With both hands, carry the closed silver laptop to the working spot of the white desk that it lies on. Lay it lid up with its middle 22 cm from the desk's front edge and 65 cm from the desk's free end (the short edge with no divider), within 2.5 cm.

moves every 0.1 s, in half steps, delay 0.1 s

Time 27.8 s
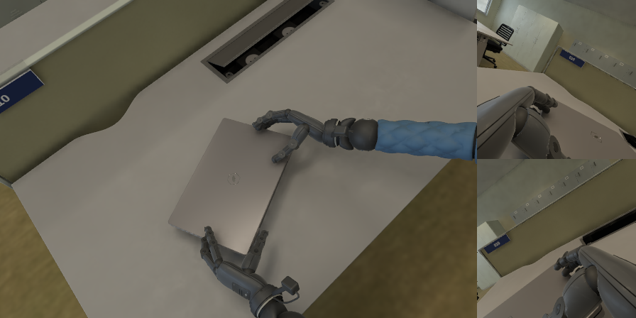C561 R500684363411536471466493594081t517498623i528596625m506596625r483599620e611642314 L478685307504536593600507493096t517513622i529394624m506393624r482393621e452688204

R565492479498500509500 L587484542509530502500e524488531
R563490482498500509500 L587484542508530500500e524488531
R560492483498500509500 L587486540508530500500e520482536
R558494483498500509500 L585486540508530500500e507468544
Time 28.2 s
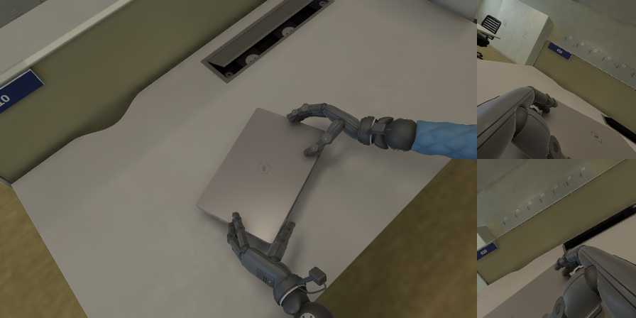C561 R518685366409535478474492596082t516497624i528596625m506596625r483599620e624640308 L491686312512536593599507485096t517513622i529394624m506393624r482393621e458687210

R553494482500500506500 L582486539508530500500e506460546
R547496482500498506500 L578486538508528500500e514470538
R539496482500498508500 L575488535510528499500e521482528
R532500481498498509500 L572490531510528498500e522486523
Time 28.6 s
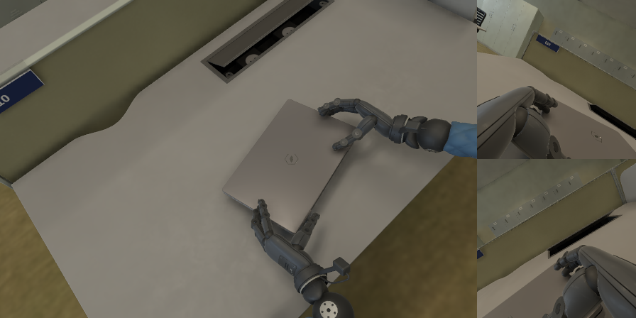C561 R535686369408536486482492598082t516497624i528596625m506596625r483599620e633637303 L503687317520536591597507476096t517513622i529394624m506393624r482393621e462683217

R524498479498496509500 L567490528508526498500e522486521
R517502479500496508500 L563492527508524500500e521488519
R510504481500494508500t500501500 L558494526508524500500
R503506481500492508500 L553494523
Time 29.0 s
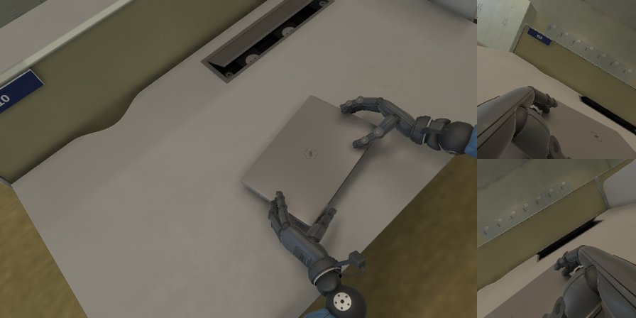C561 R547689371407535492489492599082t516497624i528596625m506596625r483599620e636636300 L512690321526536590595507470096t517513622i529394624m506393624r482393621e468682219

R494508477500492506500 L546496519510522498500r503529503
R486508477 L541498514
R475506475500490508500 L534498512
R471504476 L532494510508518498500
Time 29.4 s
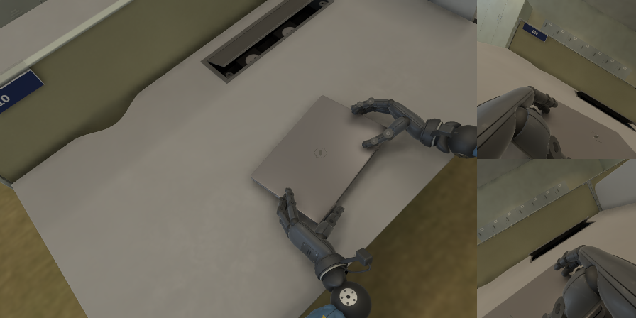C561 R552693371407536494491493599081t517498624i528596625m506596625r483599620e637636299 L516693323528536589594507467096t517513622i529394624m506393624r482393621e470683219

R471502476498490507500t500499500 L527492510
R473500476 L525490510507516496500
hold
hold
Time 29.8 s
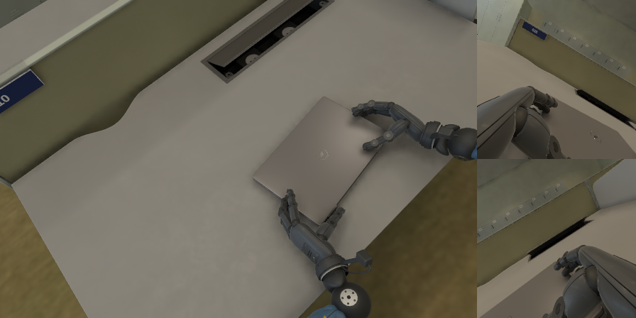C561 R552694371407535494491493599082t517497624i528596625m506596625r483598620e636637300 L516695323528535589594507467096t517513622i529394624m506393624r482393621e471683219

L525488508505516497500
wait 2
R477498483497492505500t500498500i500503500m500503500r503469500 L515492509505512495500
R483498492499494502500t500492499i501508500m500509500r502474503 L506494507503508495500e493492506
R488498501500496500500t500490498i501509499m500511500r502479504 L499496502501504498500
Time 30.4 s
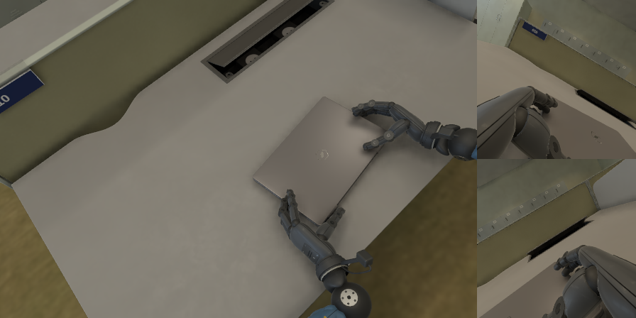C561 R553694373407536495492492599088t517494623i528600625m506599625r483594622e636637300 L515694323527536589595507468096t517513622i529394624m506393624r482397622e470683219

R494496508500498500500i501507499r502484504 L491496498500504498500r502524503
R503494514 L488494486500506498500r502518502
R514490515r501494501 L486490477r501514501
R526480514r500502500 L485480467r500504500
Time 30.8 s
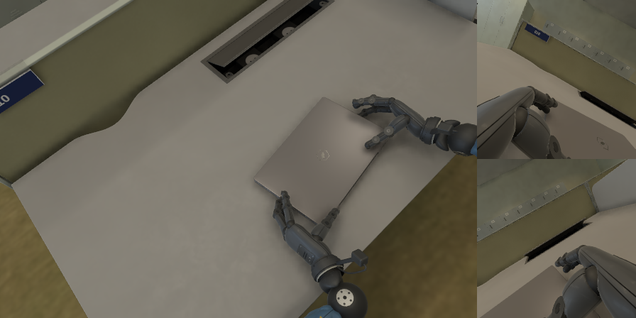C561 R554694376407536495492492599096t517487622i529606623m506607625r484582626e635638301 L513694321527537589594508468096t517513622i529394624m506393624r484417625e467683217

R535466514r499515499 L486468462502502500500r498483498e466500488
R534452506503500503500r498522497 L496454462505500503500r498476497e474494496
R534444495506500509500r498520496 L506444466508500506500r498478497
R532438488509500510500r499513496 L512438468509500510500r499488497
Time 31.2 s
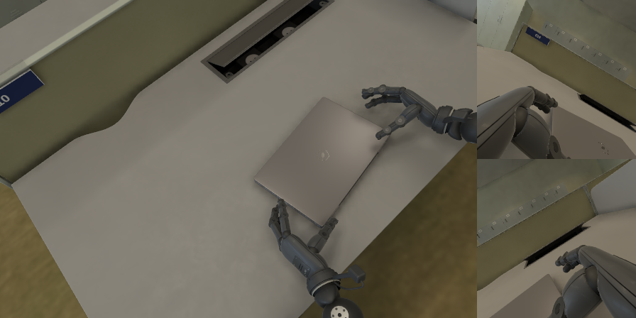C561 R561687378406534495491491599096t517487622i529606623m506607625r483597624e638634298 L511687314527535590594509467096t517513622i529394624m506393624r483401623e461683215

R529436482509500510500 L517436471509500510500
R524440481508500508500 L518442475508500506500e502486514
R521450484505500505500 L515450480505500505500
R515460488 L511460485
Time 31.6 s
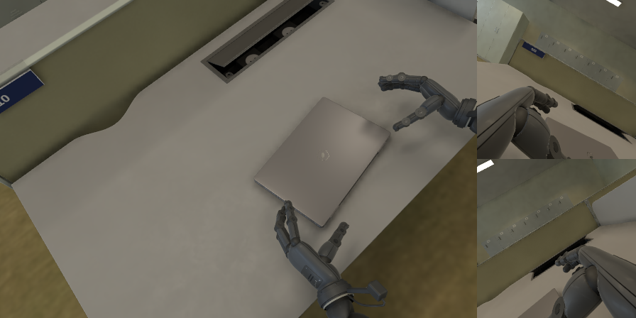C561 R567674375404529497492484598096t517487622i529606623m506607625r482606621e644629292 L514674308525532591593517468096t517513622i529394624m506393624r482393621e462681218

R512470489500500502500 L509470487
R506482492 L504482493
R501492496 L501492496
hold
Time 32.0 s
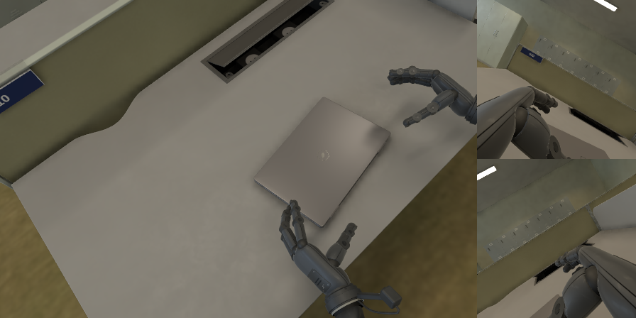C561 R569669374404527497493484598096t517487622i529606623m506607625r482607621e646627290 L516669306525531592593518468096t517513622i529394624m506393624r482393621e463681218

hold
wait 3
R498496499
hold
hold
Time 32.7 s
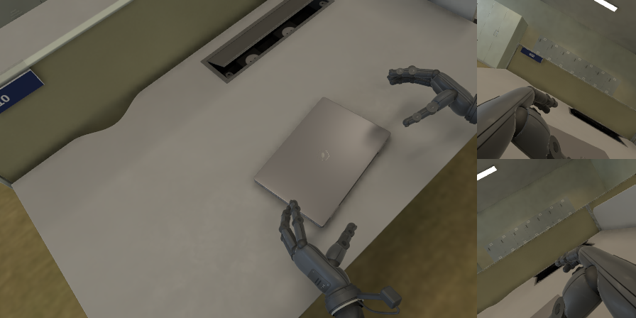C561 R569669374404527497492484598096t517487621i529606623m506607625r482607621e646627290 L516669306525531592593518468096t517513622i529394624m506393624r482393621e462681218

hold
hold
hold
hold
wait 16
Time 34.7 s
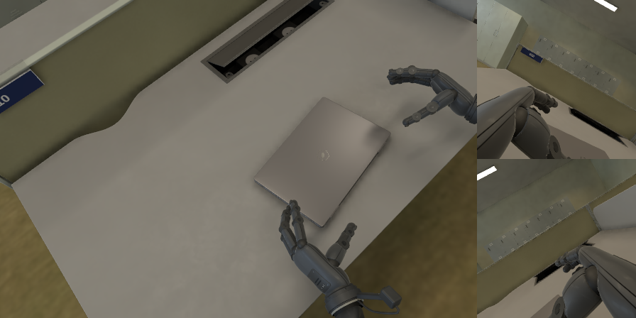C561 R569669374404527497492484598096t517487621i529606623m506607625r482607621e646627290 L516669306525531592593518468096t517513622i529394624m506393624r482393621e462681218

hold
hold
hold
hold
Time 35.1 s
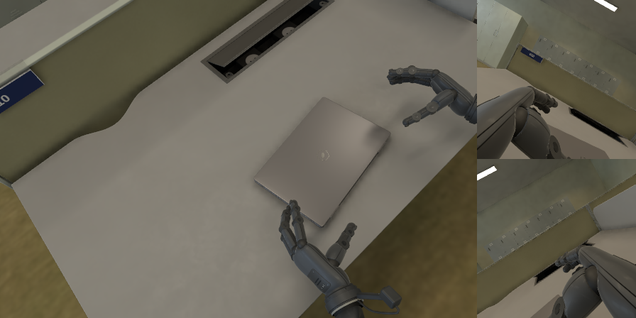C561 R569669374404527497492484598096t517487621i529606623m506607625r482607621e646627290 L516669306525531592593518468096t517513622i529394624m506393624r482393621e462681218

hold
hold
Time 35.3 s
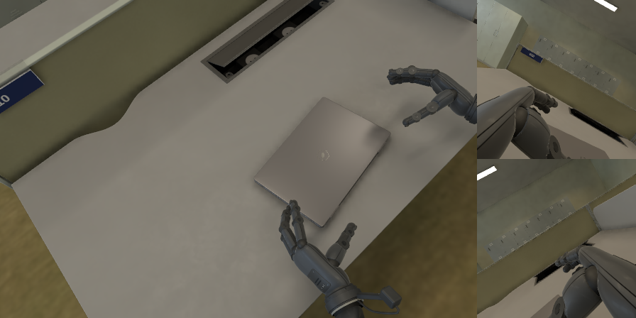C561 R569669374404527497492484598096t517487621i529606623m506607625r482607621e646627290 L516669306525531592593518468096t517513622i529394624m506393624r482393621e462681218

hold
hold
hold
hold
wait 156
done
